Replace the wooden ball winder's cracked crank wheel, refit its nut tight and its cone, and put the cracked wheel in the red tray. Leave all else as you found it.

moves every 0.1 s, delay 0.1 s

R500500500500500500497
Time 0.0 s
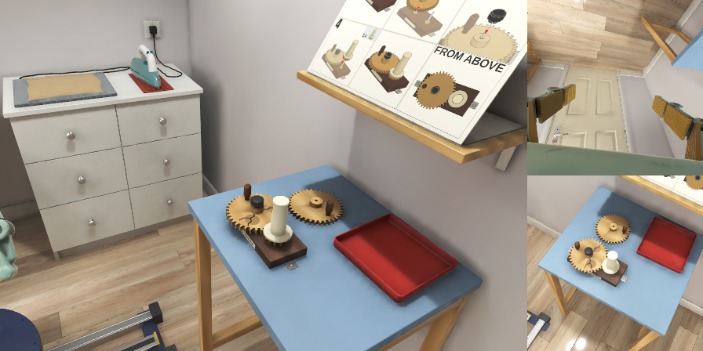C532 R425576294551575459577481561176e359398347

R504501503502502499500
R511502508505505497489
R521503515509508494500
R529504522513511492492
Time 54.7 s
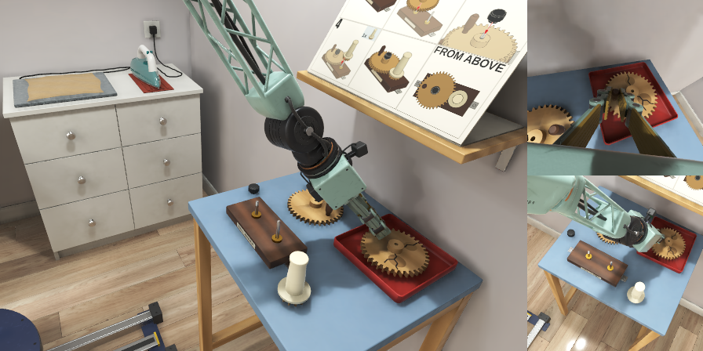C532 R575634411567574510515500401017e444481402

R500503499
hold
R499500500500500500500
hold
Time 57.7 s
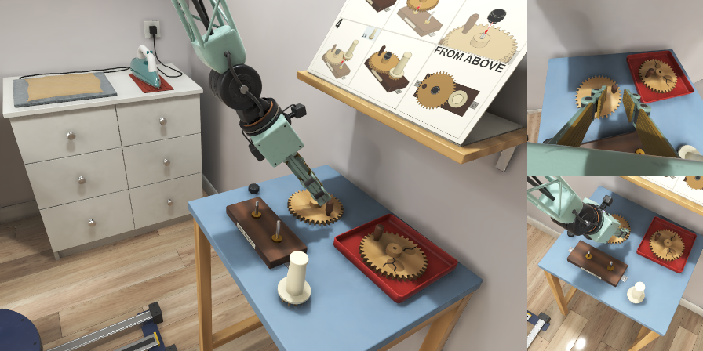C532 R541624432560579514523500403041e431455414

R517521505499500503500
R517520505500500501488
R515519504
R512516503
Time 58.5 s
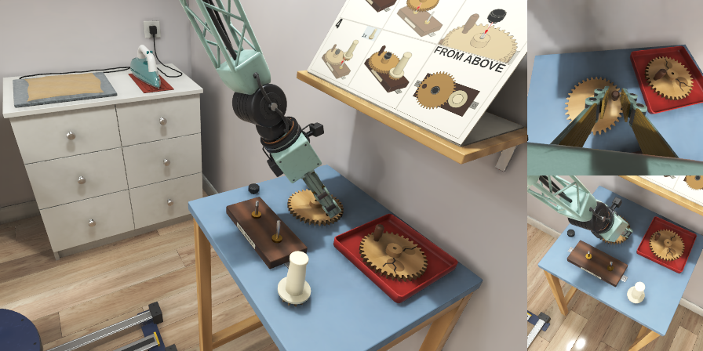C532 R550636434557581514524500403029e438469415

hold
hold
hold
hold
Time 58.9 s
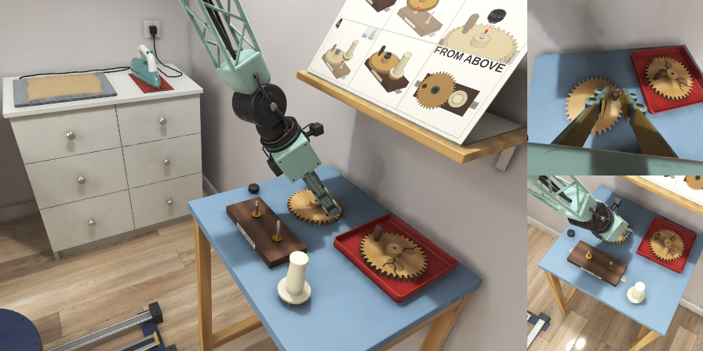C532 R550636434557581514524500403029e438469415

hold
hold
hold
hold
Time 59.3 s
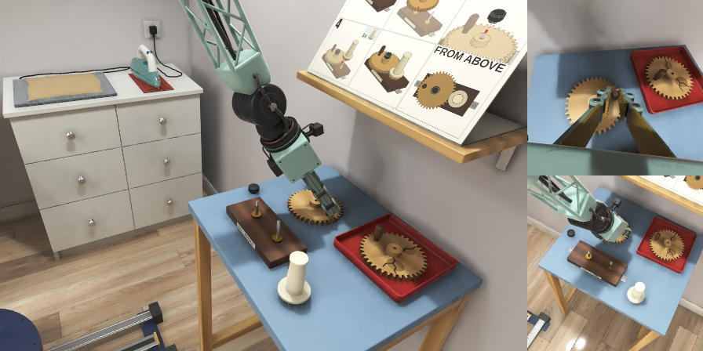C532 R550636434557581514524500403017e438469415

hold
R497492499
R494485499
R491483498
R491487498
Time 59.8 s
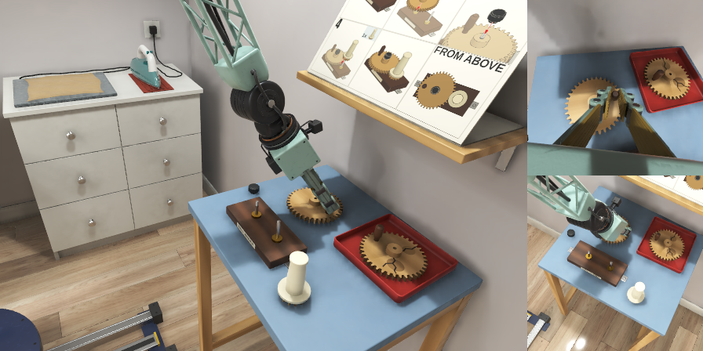C532 R549633434557581514524500403017e437466415

R493493499
hold
hold
hold
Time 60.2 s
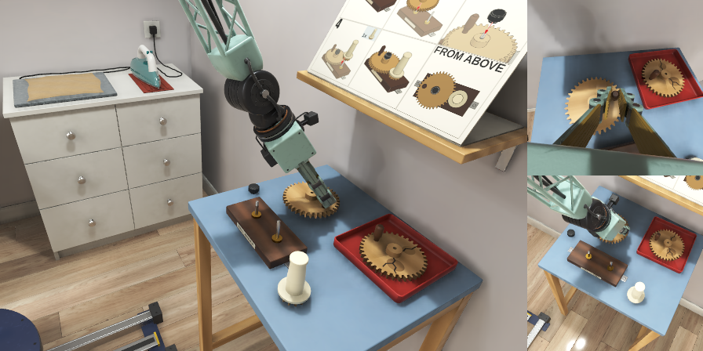C532 R547629433557581514524500403017e435462415

R495495498500502500500
R489489495500504500500
R482483492499505500500
R477480489500506501500
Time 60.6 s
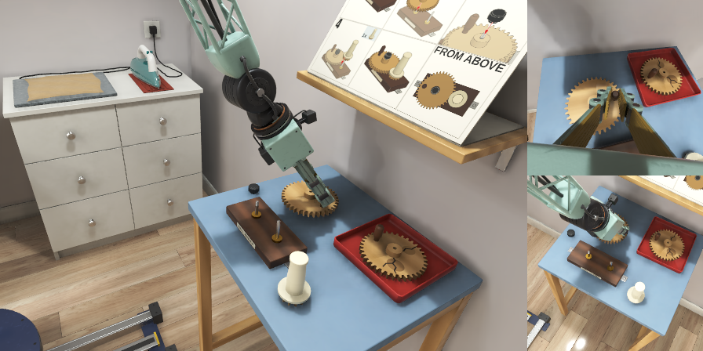C532 R544627432558581512521500402017e433459415

R470476487500508501500
R464474484500509501500
R460478482499510501500
R459483480499511502500
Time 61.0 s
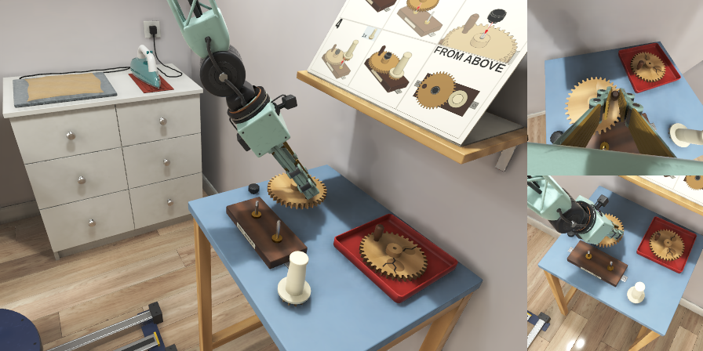C532 R532617427560580506510500401017e425446415

R458489480498513502500
R458494480497513502500
R464502483497511502500
R472508486498509502500
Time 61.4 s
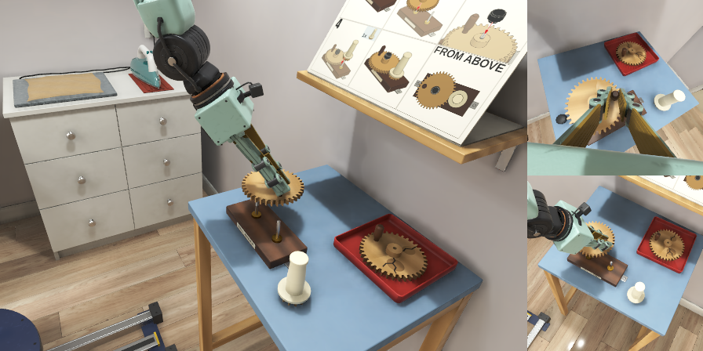C532 R514612418560580496493499400017e418435416

R484513492499506502500
R494514497499503501500
R499509500499501501500
hold
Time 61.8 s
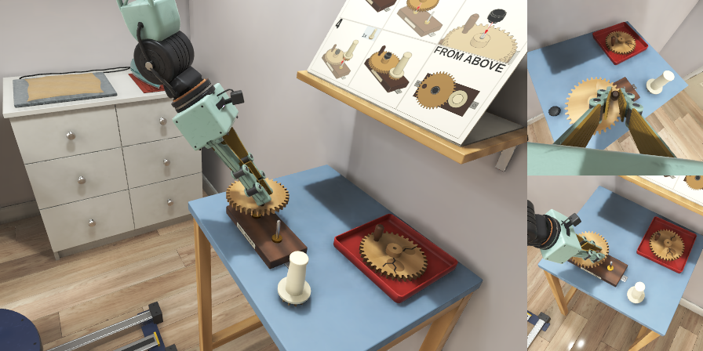C532 R506616414558581489485497401017e418437418

hold
hold
R500502500
R500503500
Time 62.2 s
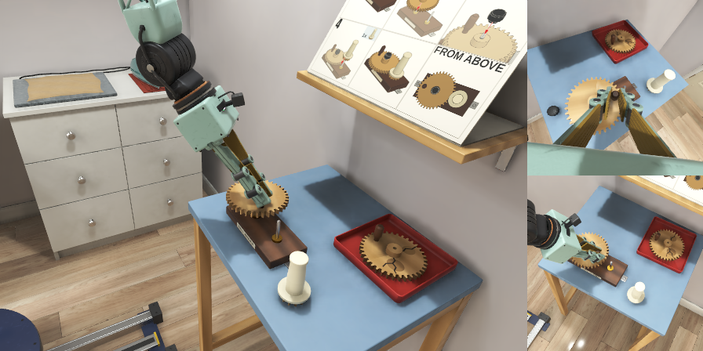C532 R506617414558581488485497401017e419437418

R500504500
R500505500
R500505500
R500506501
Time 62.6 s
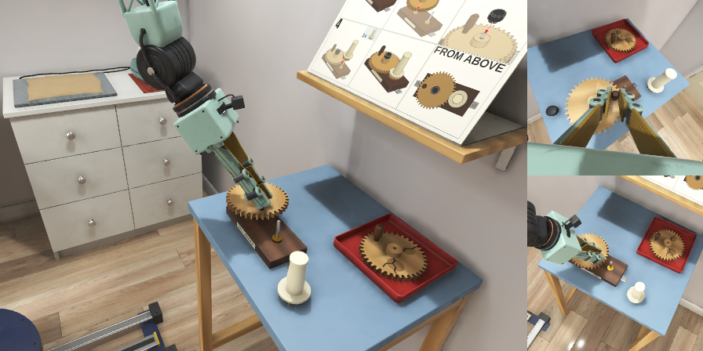C532 R506619414558581488485497401017e420439418

R500505501
R500504501
R500503501
R500503500
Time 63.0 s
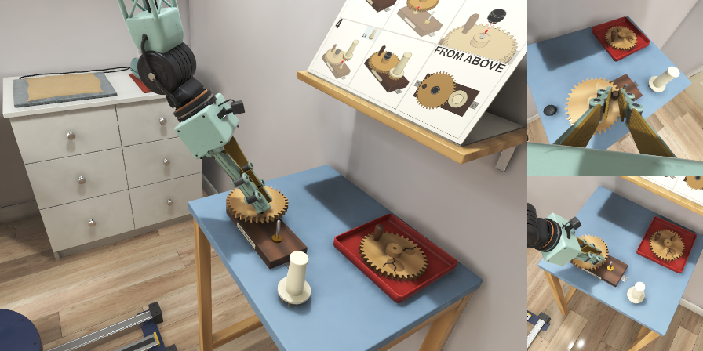C532 R506621414558581488485497401017e421441419

R500503500
R500503500
R500501501
hold
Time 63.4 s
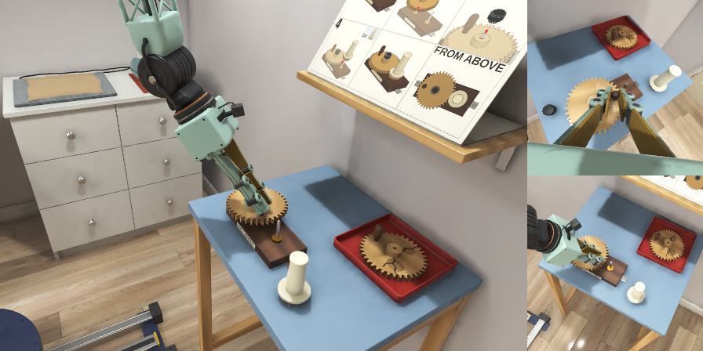C532 R506623414558581488485497401017e422442419

hold
R500503499502500499500
R500507498504501499500
R500511498
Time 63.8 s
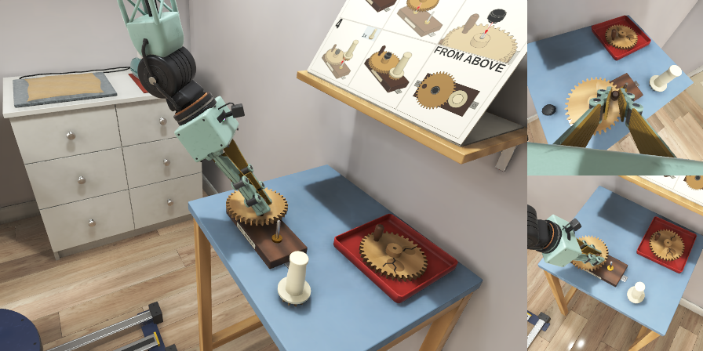C532 R506623414558581489485497401017e422442419

R499512499502500500500
R500511500
R500507500
R500503500
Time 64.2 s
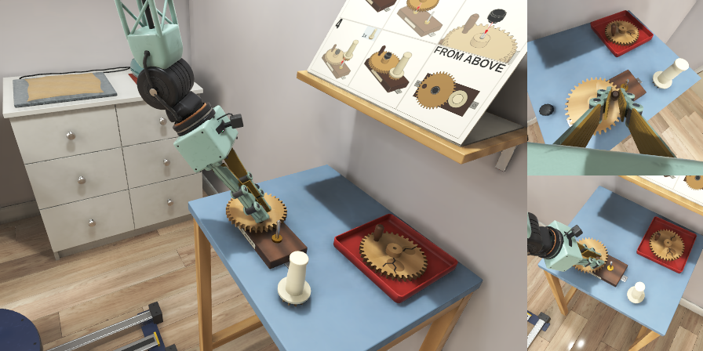C532 R506628414558581491484501401017e425446417

hold
hold
R500501500499500500514
hold
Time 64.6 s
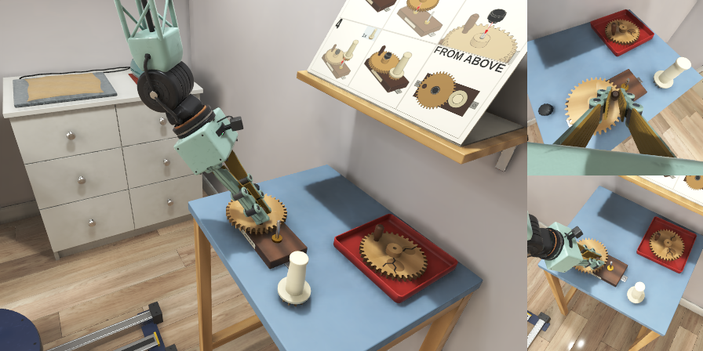C532 R506629414558581492484501401017e426447417

hold
hold
hold
hold
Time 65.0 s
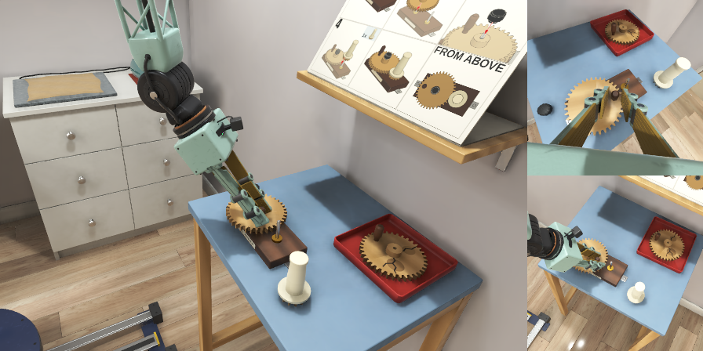C532 R506629414558581491484500401031e426447418

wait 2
R494492501500500500503
R487482502500500500509
R479471506499497501500
R478469510497492504500
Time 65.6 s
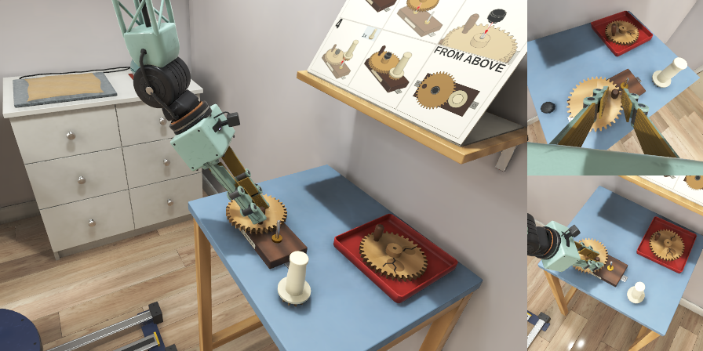C532 R503625414558581491484500401040e423443418

R485480517493483507500
R495496523490475510500
R502507526489471512500
R504508525491469511503
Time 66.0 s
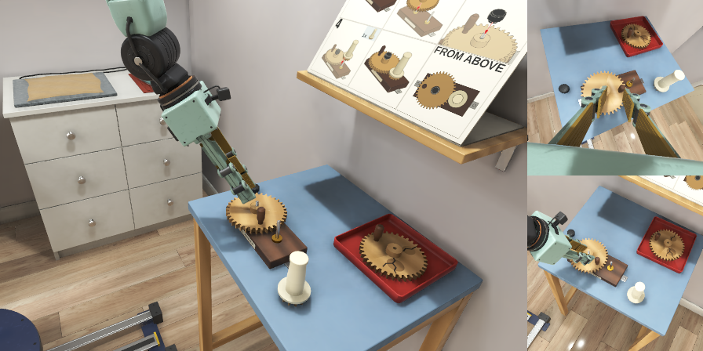C532 R497617421553585496508490401040e416434419

R504507524492469511500
R504508524492469510500
R505508526492469509500
R505508525492469509500
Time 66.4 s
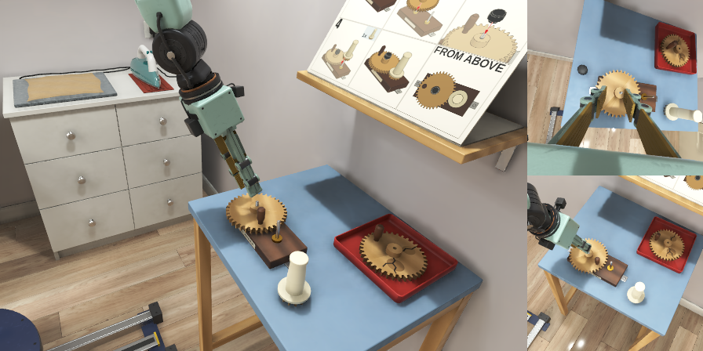C532 R498621432539592504554481418043e417436420

R506507526491469509500
R505506529491469508500
R504508525491469508500
R504508523492469508500
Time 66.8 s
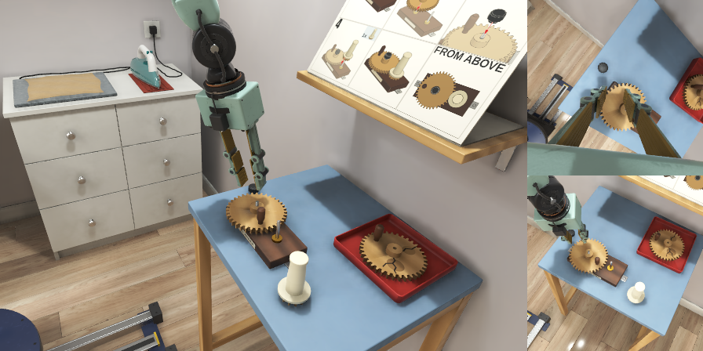C532 R500624443524597505587481454043e420441426

R504509525493469508500
R504509524495469507500
R504509522496470507500
R504508521497473507500
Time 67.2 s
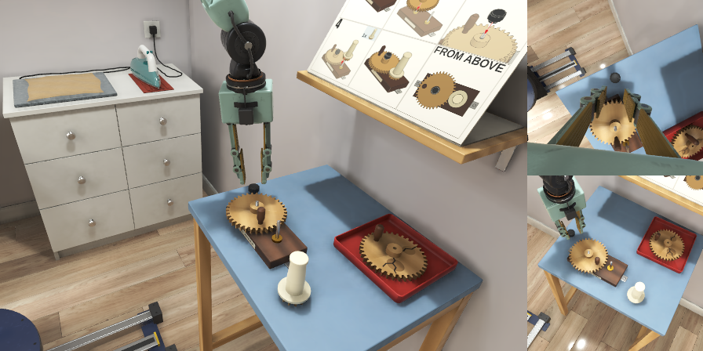C532 R502628453510600502600490502043e424450433

R503506516498479506500
R502503511499486504500
R500502505500493502500
R500501502501498500500
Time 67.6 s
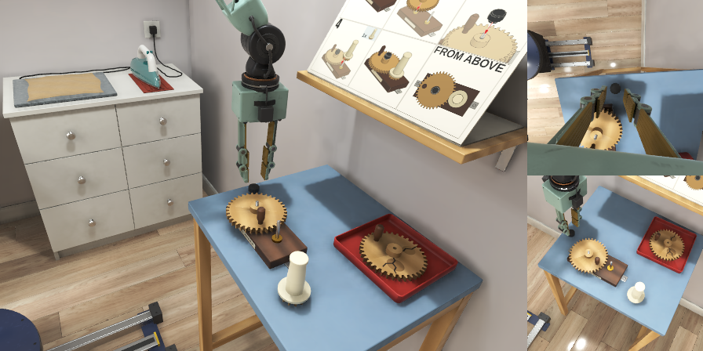C532 R503630460500600499594500534043e428458439

hold
hold
R500504500500497500500
R500508499500493500500
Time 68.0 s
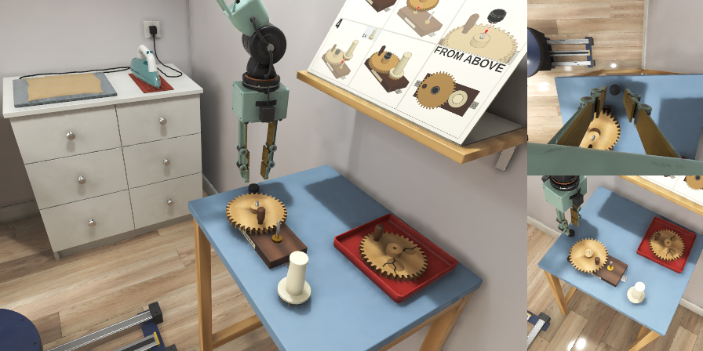C532 R503631460500600500593500536043e428458439

R500512499500490499500
R500515499500488499496
R499518500500491500500
R500518500500496500500
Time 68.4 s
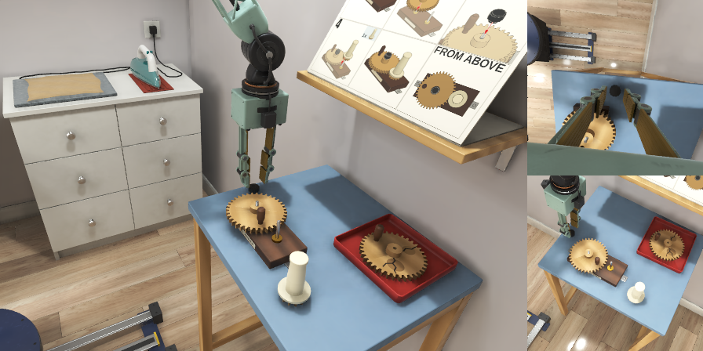C532 R503635460500600500587500549043e429461439

R500510500
hold
hold
R500500500500500500481
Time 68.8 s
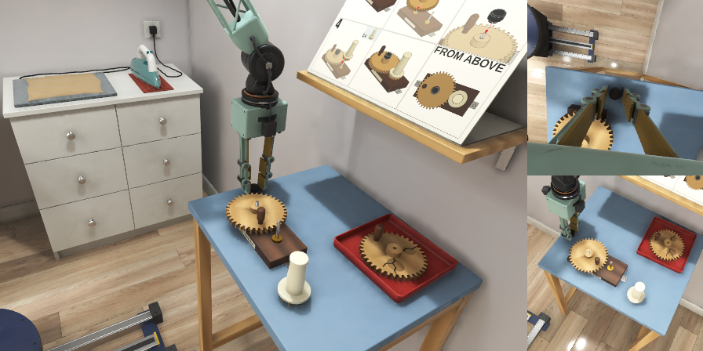C532 R503640460500600500585500552039e431464440

hold
hold
hold
hold
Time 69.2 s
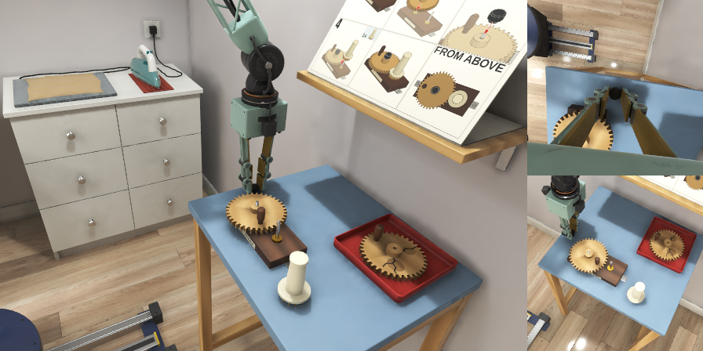C532 R503640460500600500585500552030e431464440

hold
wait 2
R500491500
R500480498500498500500
R500469490500493500500
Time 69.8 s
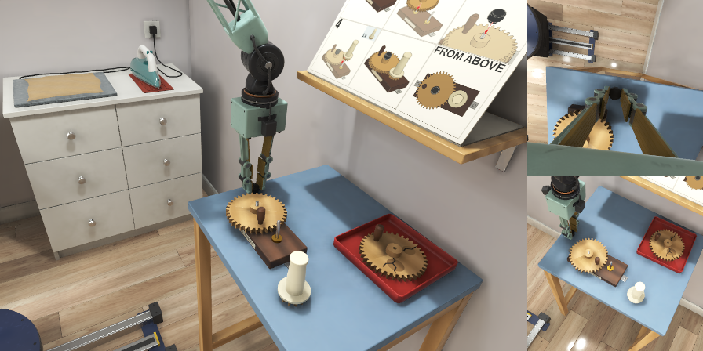C532 R503639460500600500585500552029e431463439

R501465480500486501500
R502469468500478501500
R503477460500472501500
R503484456500469501500
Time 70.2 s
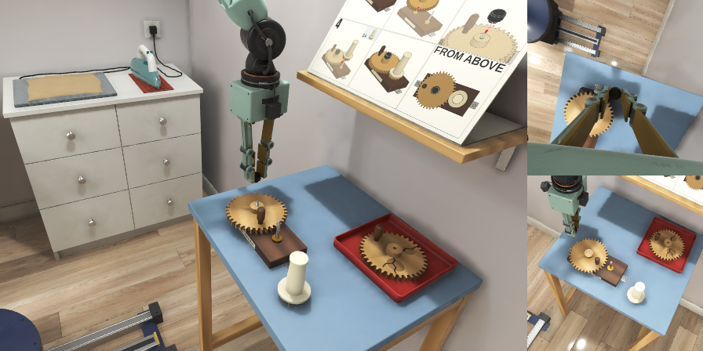C532 R503625452501600500573499569029e426453433

R502486456500469501500
R502488458499471501500
R502492462499474500500
R502503475499483500500
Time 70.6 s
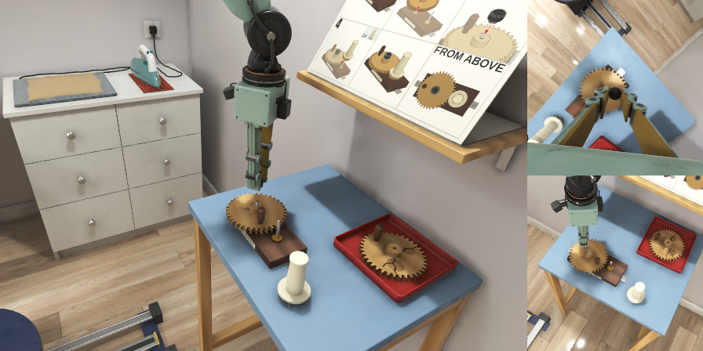C532 R504619433500600501534499594029e425447420

R501512488499492500500
R500511497498497500500
hold
hold
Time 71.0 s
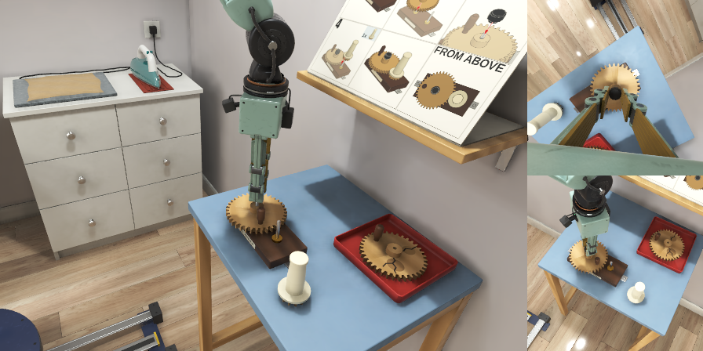C532 R505622426500600501517499598029e427449416

hold
R500505500
R501509500
R501511500
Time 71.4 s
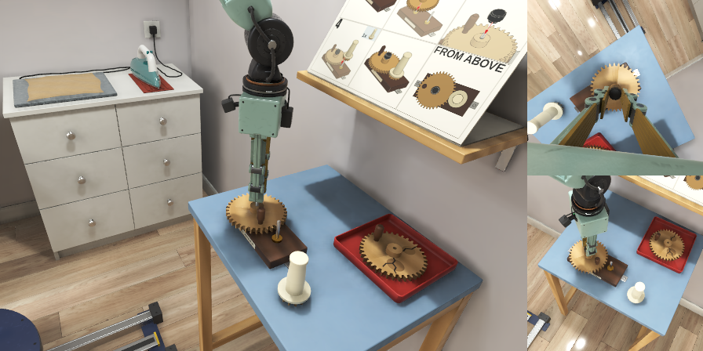C532 R505622426500600500517500599029e427449416

R500508500500502500500
R500505500500510500500
R500502500500519500500
R500502500500529500500
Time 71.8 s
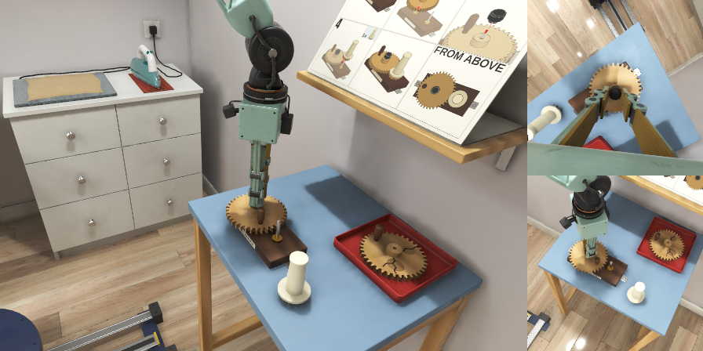C532 R505625426500600500523500597029e429451417

R500502500500538500500
R500502500500541500500
R500502500500541500500
R500502500500541500500
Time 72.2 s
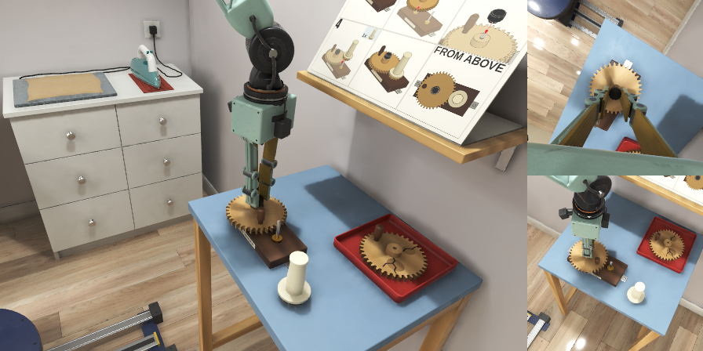C532 R505625426500600500569500573029e429451416

R500502500500541500500
R500502501500542500500
R500502501500542500500
R501502501500541500500
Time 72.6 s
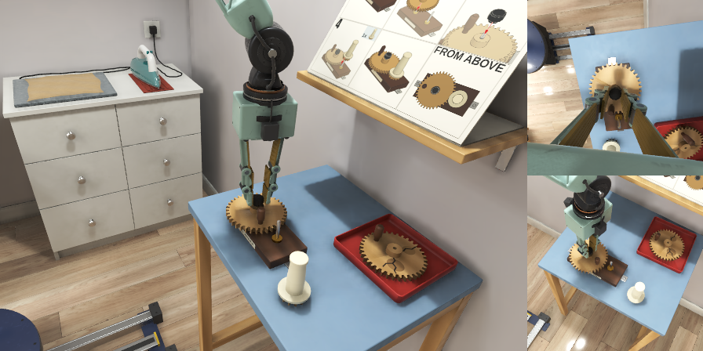C532 R505625426500600500598500519029e429451416

R501502501500541500500
R501502501500541499500
R501502501501541499500
R501502501501541500500
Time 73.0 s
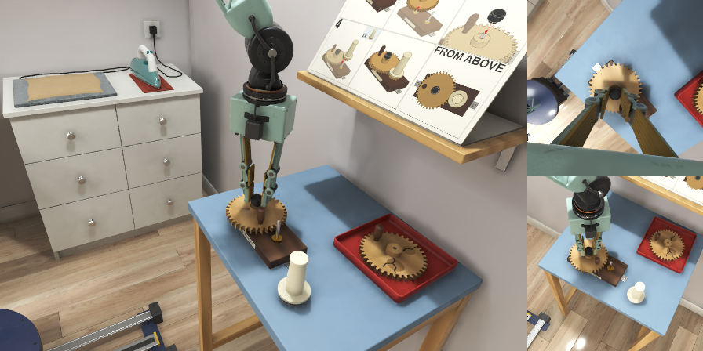C532 R505625426500600500591500458029e428451417

R501502500500541500500
R501502501500541499500
R502502501500541499500
R502502500501541500500
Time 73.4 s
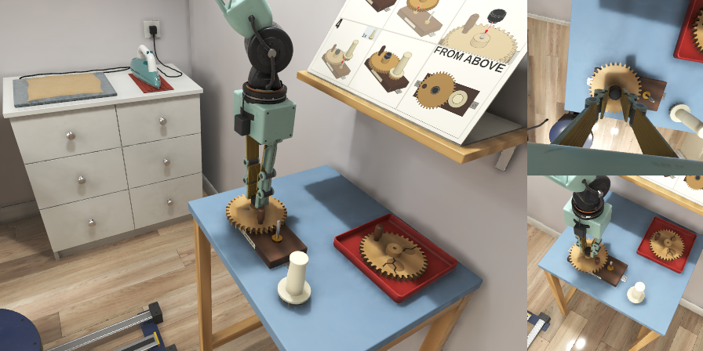C532 R505625426500600500549500413029e428451417

R502502500500542500500
R502502500500542499500
R502502500500541499500
R502502500500541499500
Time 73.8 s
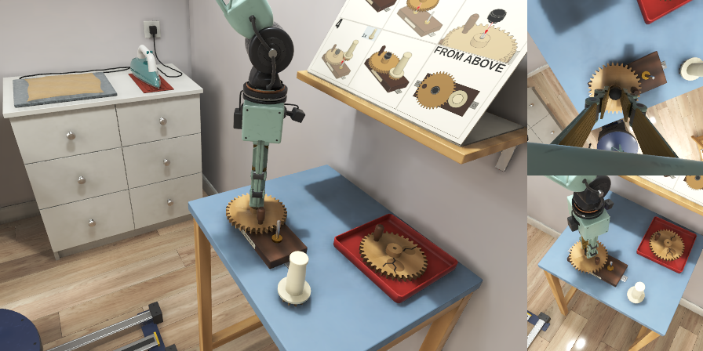C532 R505625426499600500489500401029e429451417

R502502500500541499500
R502502499500541499500
R502502499500542499500
R501502499500541499500
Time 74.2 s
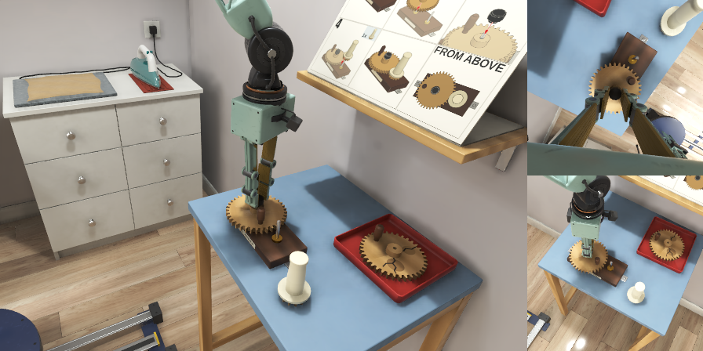C532 R505625426500600500433500426029e429451417

R501502499500541499500
R501502499500541500500
R501502499500541500500
R501502499500542499500
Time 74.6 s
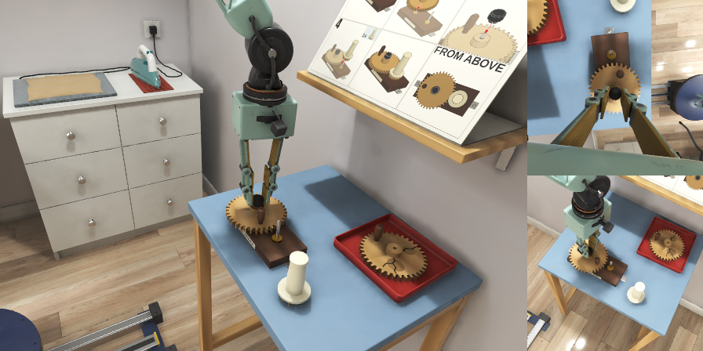C532 R505625426500600500402500479029e429451417

R501502499500540499500
R501502499500533500500
R501502499500525500500
R500502499500514499500
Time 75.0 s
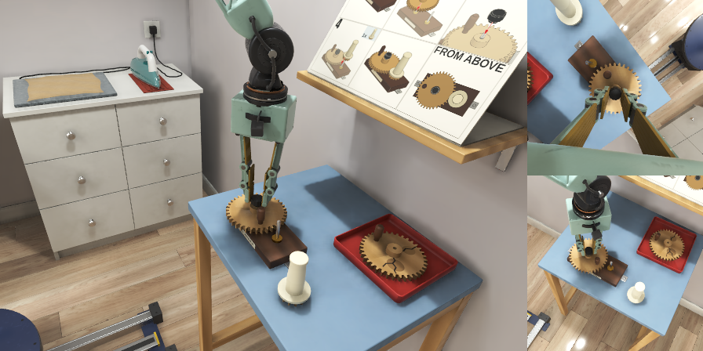C532 R505625426499600500407499535029e429452417

hold
hold
R500502499499500500510
hold
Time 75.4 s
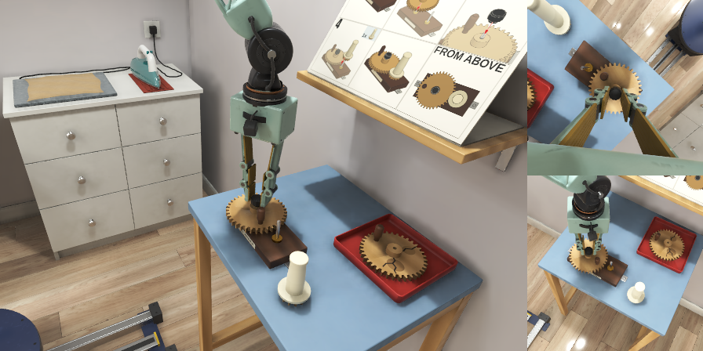C532 R505625426500600501412500547029e429451416

hold
hold
R500501500500499500500
R500500500500491500500
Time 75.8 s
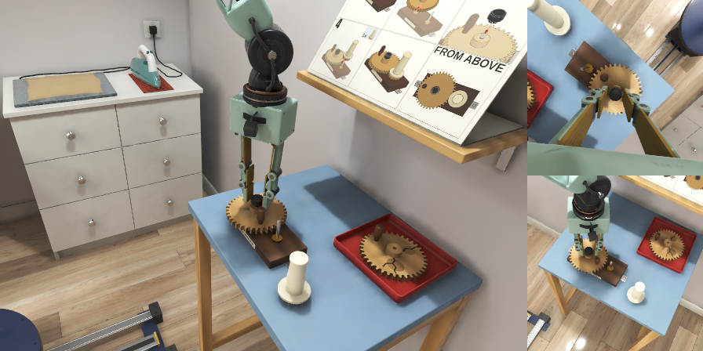C532 R505626426500600500412500547039e429452416

R501500500500481500500
R500499500500470500500
R500500500500462500500
R500500500500460500500
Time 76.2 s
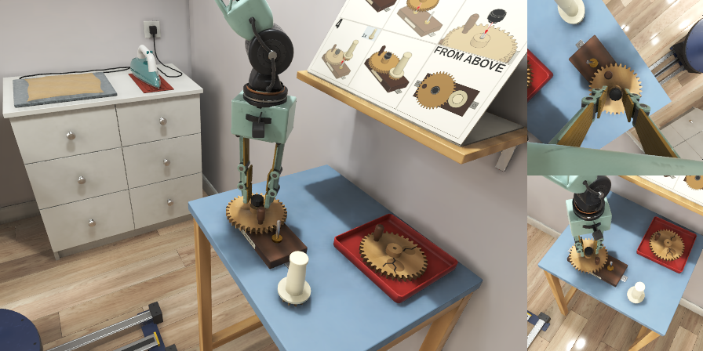C532 R505626426500600500402500521039e429452416

R500500500500460500500
R500500500500460500500
R500500500500459500500
R500500500500459500500
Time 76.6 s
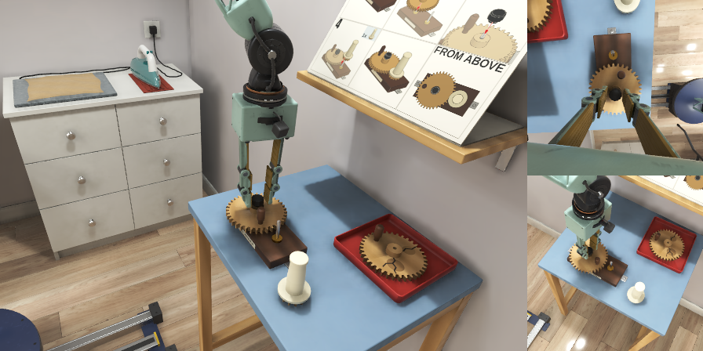C532 R505626426500600500408500460039e429452417

R500500500500459500500
R500500500500460500500
R500500500500460500500
R500499500500459500500
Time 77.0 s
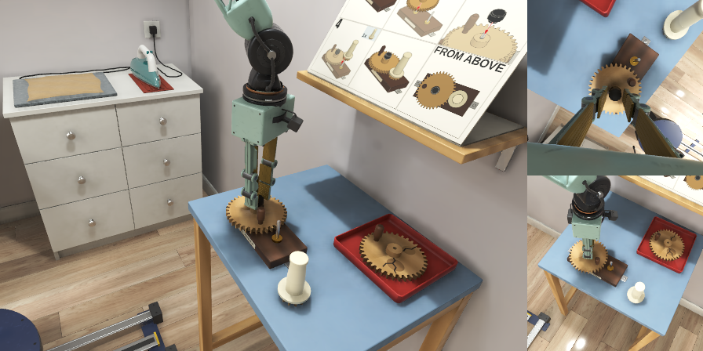C532 R505626426500600500449500414039e429452417

R500499500500459500500
R500500500500460500500
R500501500500460500500
R500500500500459500500
